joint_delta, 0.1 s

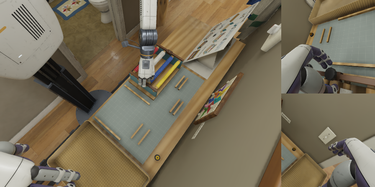R joints 102 63 -66 129 -98 98 -117, 445 -231 519, 0 0 -100, 100 0 0, 96, tips 15 -12 123, 21 106 124, 4 106 125, -13 107 122, -28 104 102. L joints 100 49 -144 111 91 -8 -17, 441 183 137, 0 1 -100, -38 92 1, 43, tips 15 -18 124, 24 -76 125, 6 -76 126, -10 -40 66, -21 -39 59. Torso joints 898. Base. Camera 593 -128 802, -18 32 -93, 90 44 -2

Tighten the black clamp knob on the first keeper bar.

R499498499503498500504500t500500500 L452537561516281466722501t500500500i500500500r500500500l500500500 T502 B500500500
